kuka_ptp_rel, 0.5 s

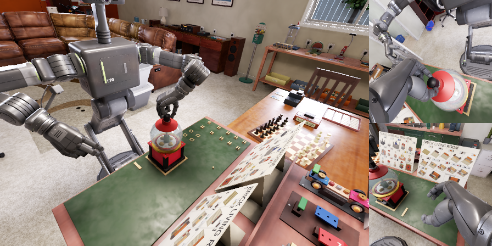R joints 124 89 -120 119 -77 44 -148, 414 -293 241, -4 54 -84, 100 9 0, 49, tips 15 15 125, 24 79 126, 6 79 126, -10 40 66, -22 39 59. L joints 93 12 -75 62 121 -96 -75, 472 -9 270, 0 0 -100, 65 76 0, 16, tips 17 -25 124, 15 -67 125, 6 -45 63, -10 -43 56, -22 -42 51. Torso joints 306. Base. Camera 918 -409 680, -53 61 -59, 72 69 7

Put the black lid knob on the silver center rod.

R: PTP_REL {A1 0.02, A2 0.10, A3 0.00, A4 -0.16, A5 0.26, A6 0.06, A7 -0.34}
R: GRIP(49.4)
L: PTP_REL {A1 7.47, A2 14.43, A3 -11.63, A4 28.78, A5 -18.31, A6 32.52, A7 63.35}
L: GRIP(18.5)
L: SET_thumb({thumb_x 0.1, thumb_y 1.2, thumb_z 0.1})
L: SET_index({index_x -0.1, index_y -2.1, index_z 0.2})
